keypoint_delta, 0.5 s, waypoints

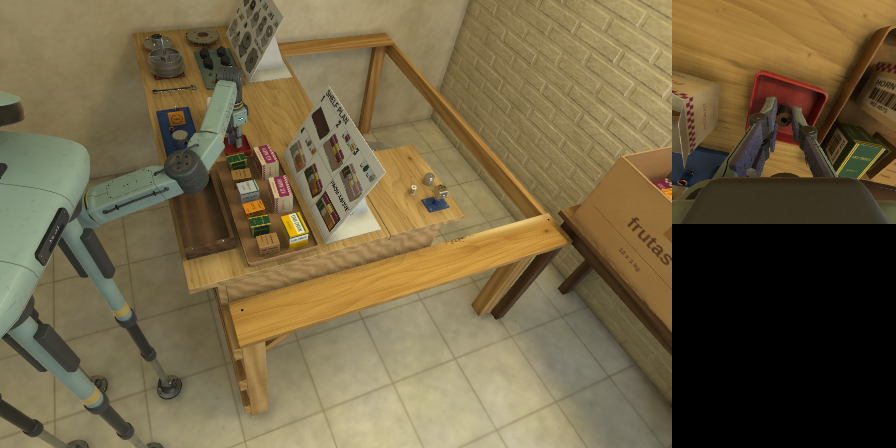R -247 1009 1190, 0 100 0, 63 0 -77, 17. Base. Camera 1048, 8 77 64, 99 -10 0

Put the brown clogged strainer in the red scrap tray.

R500507500502501497496501504 B500500500
